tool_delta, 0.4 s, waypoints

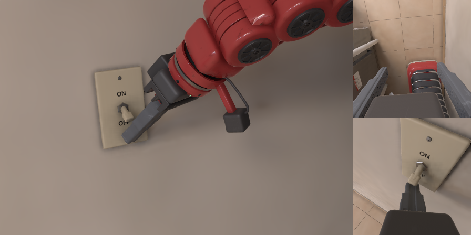R -76 174 571, -62 64 45, 59 0 81, 0. L 174 54 275, 0 100 0, -45 0 90, 80. Camera 1291, -2 26 97, 100 7 0

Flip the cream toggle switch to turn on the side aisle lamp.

R517499483500500500500 L500500500500500500500
